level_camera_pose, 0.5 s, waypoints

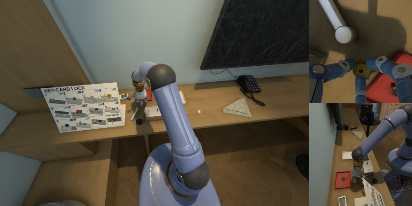R -97 663 532, 1 100 1, -10 -1 100, 20, tips 0 -17 146, 16 9 146, -16 10 146. Camera 701, 0 78 63, 100 0 0
R476666383501600501490499600020t500500500i500500500m500500500

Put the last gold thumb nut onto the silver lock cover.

R480653375501600501413500550006t500510496i488494494m514492493
